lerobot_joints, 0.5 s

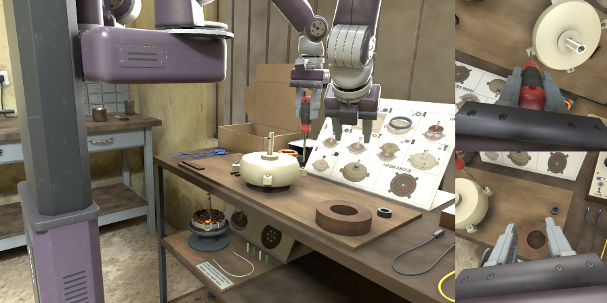R joints 40 34 37 115 120 43 -9, 388 -293 221, 58 28 -76, 45 -89 2, 46. L joints -32 52 22 61 0 45 45, 490 -77 231, -1 0 -100, -23 97 0, 32. Torso joints 889. Base. Camera -242 -705 352, 57 78 -24, 81 -59 1
{"right_j1.pos": 40.2, "right_j2.pos": 33.7, "right_j3.pos": 37.0, "right_j4.pos": 115.2, "right_j5.pos": 120.1, "right_j6.pos": 43.2, "right_j7.pos": -9.4, "right_grip.pos": 49, "left_j1.pos": -31.6, "left_j2.pos": 52.1, "left_j3.pos": 21.5, "left_j4.pos": 61.3, "left_j5.pos": 0.1, "left_j6.pos": 45.3, "left_j7.pos": 44.8, "left_grip.pos": 34, "t1.pos": 889.5, "forward.pos": 0.0, "left.pos": 0.0, "turn_left.pos": 0.0}

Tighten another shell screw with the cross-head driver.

{"right_j1.pos": 40.2, "right_j2.pos": 33.7, "right_j3.pos": 37.0, "right_j4.pos": 115.2, "right_j5.pos": 120.1, "right_j6.pos": 43.2, "right_j7.pos": -9.4, "right_grip.pos": 49, "left_j1.pos": -31.6, "left_j2.pos": 53.1, "left_j3.pos": 20.8, "left_j4.pos": 60.1, "left_j5.pos": 0.2, "left_j6.pos": 46.2, "left_j7.pos": 112.1, "left_grip.pos": 24, "t1.pos": 889.5, "forward.pos": 0.1, "left.pos": 0.1, "turn_left.pos": 0.0}
